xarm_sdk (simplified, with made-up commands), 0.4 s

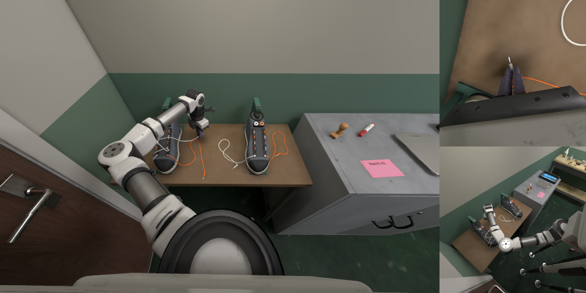R 801 117 29, 1 1 -100, -70 -71 -2, 5. Base. Camera 247 1 603, 63 1 -77, 1 -100 0
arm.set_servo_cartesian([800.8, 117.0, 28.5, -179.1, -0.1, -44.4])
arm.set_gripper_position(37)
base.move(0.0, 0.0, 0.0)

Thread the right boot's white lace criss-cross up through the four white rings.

arm.set_servo_cartesian([781.3, 126.4, 107.2, -179.6, -2.8, -7.1])
arm.set_gripper_position(0)
